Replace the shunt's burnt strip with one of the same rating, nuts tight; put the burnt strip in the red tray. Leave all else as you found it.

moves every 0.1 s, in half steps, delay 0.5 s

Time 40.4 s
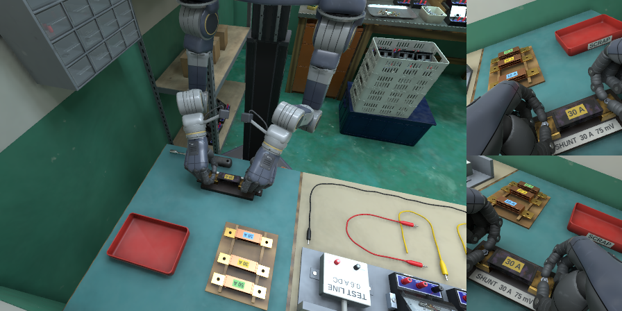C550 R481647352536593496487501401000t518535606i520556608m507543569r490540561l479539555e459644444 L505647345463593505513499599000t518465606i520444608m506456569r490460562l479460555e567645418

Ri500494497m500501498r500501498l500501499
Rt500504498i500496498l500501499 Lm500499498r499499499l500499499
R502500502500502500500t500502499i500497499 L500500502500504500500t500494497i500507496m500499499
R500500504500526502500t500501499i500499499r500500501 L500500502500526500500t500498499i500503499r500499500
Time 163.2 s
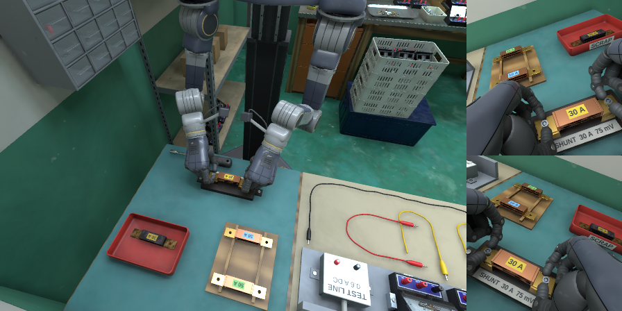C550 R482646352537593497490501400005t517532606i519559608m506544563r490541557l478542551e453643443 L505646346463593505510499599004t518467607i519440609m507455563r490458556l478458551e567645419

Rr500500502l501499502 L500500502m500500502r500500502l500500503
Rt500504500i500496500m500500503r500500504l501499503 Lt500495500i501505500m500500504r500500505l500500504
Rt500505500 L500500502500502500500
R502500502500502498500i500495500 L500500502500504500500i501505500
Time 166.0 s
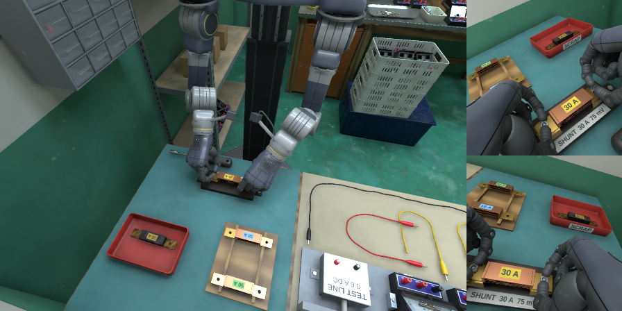C550 R481646352534593486460501408002t518535606i518558608m507544566r491540558l478540553e457644445 L505646346466593516540499592002t518466606i520442609m507456565r490459557l478459553e566644415

Rr500501504l500500503 Lm500500505l501502503
Lm500500504r500500504l501501504
Lr500500502
Rt500504500i500495500m499500502r499500503l500499503 Lt500495500i500505500m499500503r500500503l500500503
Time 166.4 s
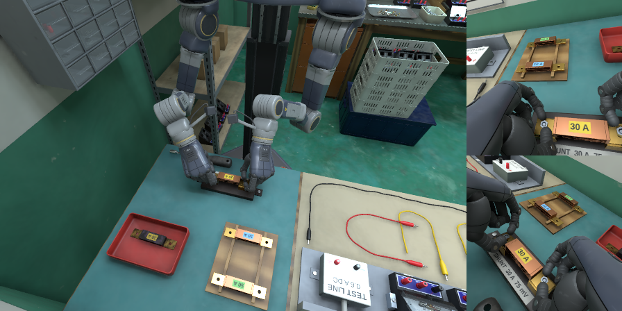C550 R481646352536593510526500404004t518533606i518560608m507544566r491540559l478540553e445639437 L505646345464593491473499596004t518467606i520440608m507456565r490459558l478459553e565645418

R502500502500502502500 L502498500502502500500
Ri500495500 Li500505500
R502498502500502500500t500498500i501495500m500500501 L502500500500502500500t499503500i500505500
Rt500498500i500499500 Lt500502499i500501500
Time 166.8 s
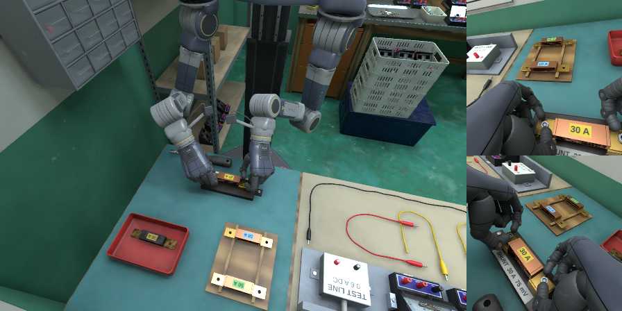C550 R482646352536593511529500404004t518533606i518561608m507544572r491541563l479540557e444639436 L505646345464593489471500596004t518467606i519439608m507456572r490460563l479461557e565645418

R502500502502504500500t501501499i501497498m500500499r500500499l501500499 L502500502500502500500t500499498i500503498m500500499r500500499l501500499
R502500504502518500500t501506497i501495496m500500497r500500497l501500497 L500500502500518500500t501495497i501504497m500500497r500500497l501500497
R502500504500554500500t501504498i501496497 L500500500500556500500t500497499i500503498
R502500506500584500500t500505498i501494497m500500497r500500497l501500497 L500500500500586500500t500495498i501504498m500500497r500500497
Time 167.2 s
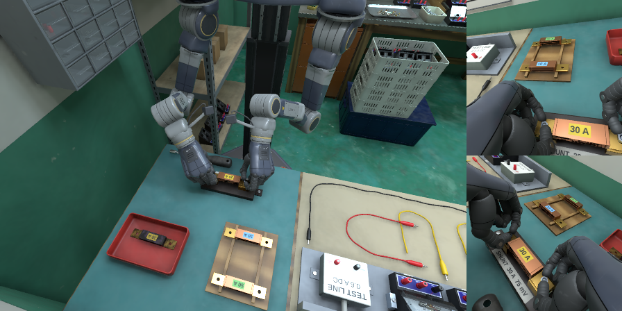C550 R481646352536593510529500404000t517536606i518557608m506543574r490540566l478539560e444639437 L505646345464593490472499596000t518464607i519443608m506457574r490460566l478461559e565645418

R502500506500596500500t500506498m500500497r500500497l501500497 L500500498500596500500i501505498m500500497r500500497l500500498
R502500506500598502500i501493497m500500497 L498500498500598500500t500494497i501506497m500500497r500500497l500500498
R502500506500600502500t501507497i501492496m500500497r500500497l500500498 L498500500498598502500i501507497m500500497r500500497l501499498
R502500506500584500500m500500497r500501497l500500498e493494462 L498498500498584502500t500493497m500500497r500500497l501499498
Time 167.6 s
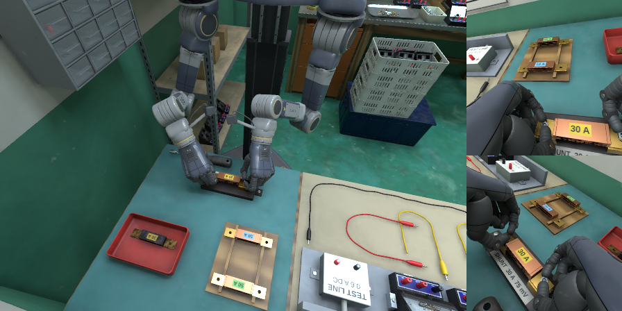C550 R481646352537593509522501402000t518535606i519556608m506543573r490540565l479539559e446640437 L505646345464593492478499598000t518465606i519444608m506457573r490460565l479461558e565645418

R502500504500546500500m500500497l500501498 L500498500500546500500t501492496i502508496m500500497l500499498
hold
Rm500500497r500501498l500501499 Lm500500497r500499498l500499498
Rt501506497m500501498l500501499
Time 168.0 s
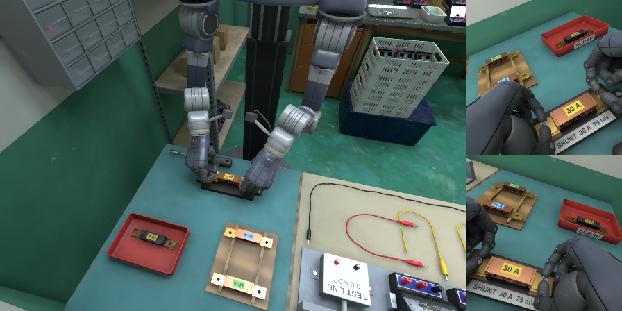C550 R481646352534593484455501411000t517536606i519557608m506543569r490540561l479539555e457644445 L505646345468593518545499589000t518465606i519444608m506456569r490460561l479461555e565644414

Rm500501498r500501498l500501499
Rm500501499l500501499 Lm500499499r499499499l500499499
Rr500501499l500501499 L500498506
hold
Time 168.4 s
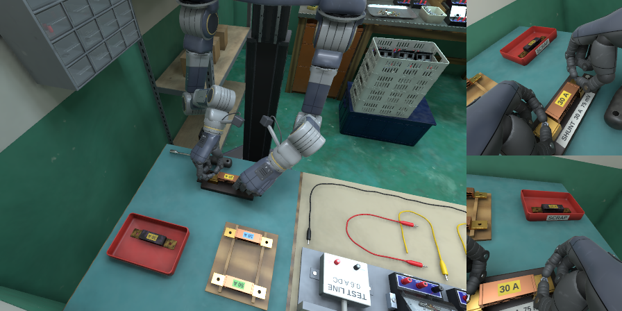C550 R481646352525593472424500435000t517536606i518557608m506543566r490541558l479540553e457643440 L505646345476593529576499565000t518465606i520444608m506456566r490460559l479460553e563642405

Lr500498499
hold
hold
R502500502500470500500t500504498i501495497 L502498506500472500500t500495498i500505498
R502500502500440500500t500501500i500499500 L504498508500440500500t500499500i500501500r500501500
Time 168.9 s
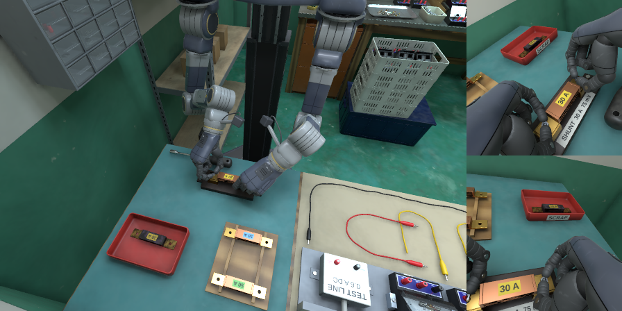C550 R481646352525593472424501435000t518536606i518556608m506545563r490542556l478541551e457643440 L505646345476593529575499566000t518465606i520444608m506456563r490459557l478458551e563642405

R500500500498418500500t500499500i500501500 L504500508498420500500t501501500i500499500
R502500498498404500500t500497500i500502500 L504500508500406500500t501504501i500498499
R502500496498400500500t500496501i500503500 L504500506500398500500t500504500i500497499
R502498496498398500500t500498500e426474453 L502500502500398500500t500502500
R498496496498418498500 L502498502498418500500
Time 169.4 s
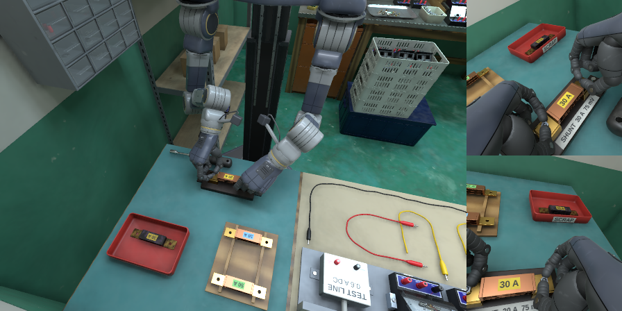C550 R481646352529593477435501424000t518536606i518557608m506545563r490543556l478542551e457644442 L505646345472593525565499576000t517464606i520444609m506456563r490457556l478458551e564643407

R496494498498458498500i500502500m500499503r500499502l500499501 L500496502498458500500i500498500m500500502r500500502l500501501
Rm500499505r500498503 Li499498500m500501506r500501504
Ri500501499m500499507r500498506l501498505 L502498502500498500500i499499500m500501507l501502505
Li499500500m500500506l501501505
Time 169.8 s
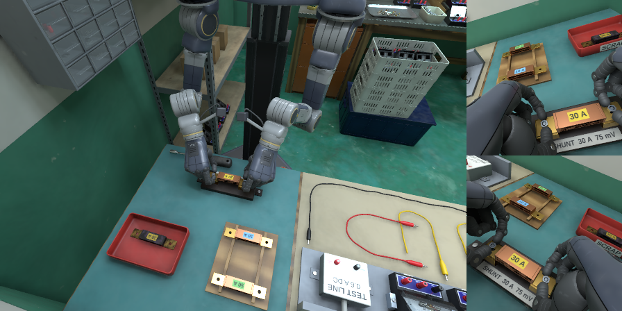C550 R482647352537593501501501400004t518533606i518560608m506545563r490543556l478542551e452643443 L505646346463593501499499600004t518467606i520441608m506456563r490458556l478458551e567645419

Rr500500503 Lt499500500m500500504r500502503l500501503
Lr500502503l500500502
Rm500500501r500500501l500500502 Ll500500502
R502500502m500500502r500500502 L502500500m500500501r500500502
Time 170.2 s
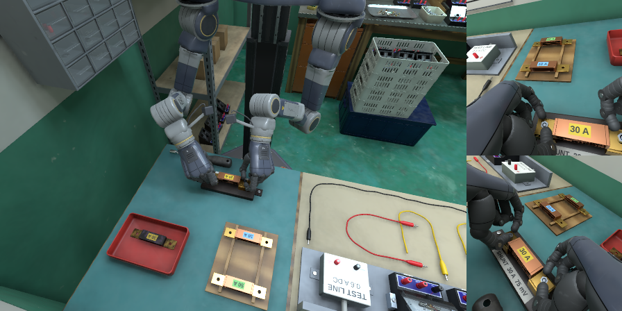C550 R482646352536593511529500404005t518533606i518562608m506544567r490541558l478541552e443639436 L505646345464593489471500596004t518467606i519439608m506456567r490459559l478459552e565645418

Rm500500502 Lm500500502r500500502l500500502
Rm500500502r500500502l500500502
Rm500500502 Lr500499502
Li499500500l501500501
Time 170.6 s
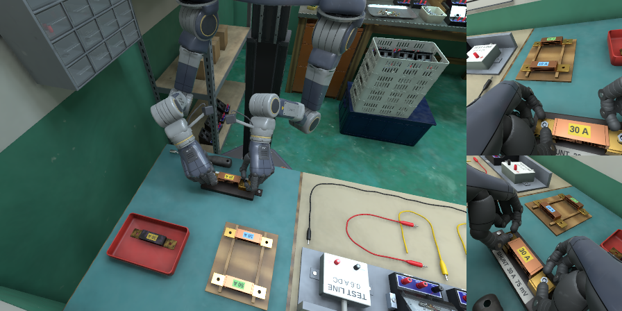C550 R482646352536593511529500404005t518533606i518562608m506543570r490540562l479539556e443639436 L505646345464593489471500596004t517467606i519439608m506457572r490461562l478460556e565645418

Rt500503500i500497500r500500501 Lt500497500i500504500
Rt500504500i500495500 L502500502500502500500t500495500i500505500
R502498500500502500500 Li500505500
Ri501495500 L500500500500502500500i500506500
R502500500500502500500t500497500i501495500 Lt500503499i500501499
R502500500500502500500t500498500i500499500 L502500500500502500500t501500498i501503497
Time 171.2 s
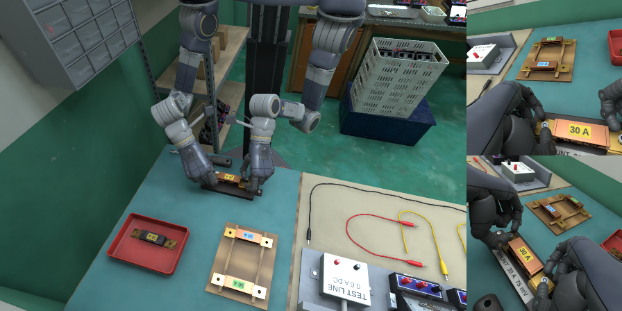C550 R482646352536593511529500404005t518533606i518562607m506543573r490540565l478539559e444639436 L505646345464593489471500596004t517467606i518439608m506457574r490460565l478460559e564645418

R500500502500506500500t500502499i500498498r500500499 L502500500500508500500t501496497i501505496m500500497r500500497l500500497
R500500506500540500500t501506498i501496497m500500497r500500497l501500497 L500498500500542500500t501497499i501503498
R500500506500580502500t500504499i500497498 L500498500500580500500t500496499i500504499m500500497r500500497
R502500506500600502500t500502499m500500497r500500497 L500500500500598502500t500495498i501505498m500500497r500500497l500500498
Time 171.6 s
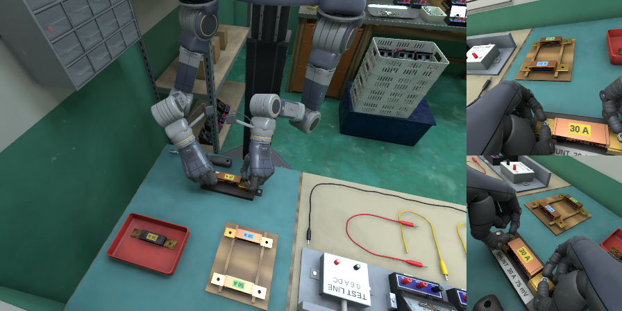C550 R482646352536593511528500404000t517535606i519557608m506543574r490540566l478539559e444639436 L505646345464593490472500596000t517464607i518443609m506457574r490460566l479460559e565645418

R502500506500606500500t500503498m500500497r500500497l500500498 L498500500498604502500t500495498i501506498m500500497l500500498
R502502506500606500500i501495497m500500497l500500498 L498500500498606500500t500494497i501507497m500500497r500500497l500499498
R504500506500600500500t500504498i501494497m500500497r500500497l500501498 L496500500500602500500t500493497i501508496m500500497l500499498
R502498504500566500500t500505498i501493496m500500497r500500497l501501498 L498498502500566502500t501492496m500500497r500499498l500499498
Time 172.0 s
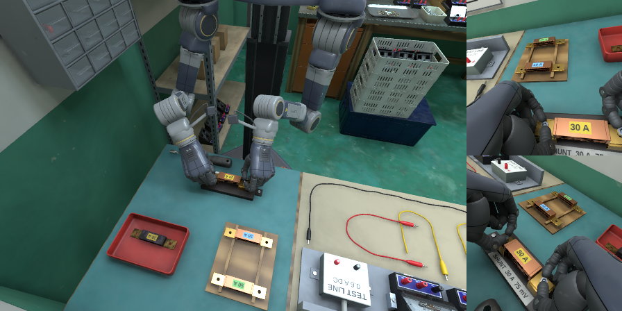C550 R481646352537593506515500401000t518535606i519556608m506543573r490540565l479539559e447641439 L505646345464593496486499599000t518465606i519444607m506457571r490460564l479460557e566645418

Rm500500497l500501498 L500498502498524502500i502508496m500500497r500499498l500499498
R502498504500504502500t501506497m500500497r499501498l500501498 Lt500493496i501507496l500499498
Rt501507497i502492496r499501498l500501498 Lt500492496m500499498r499499498l500499498
R502500502500500500500m500501498 Li501508495
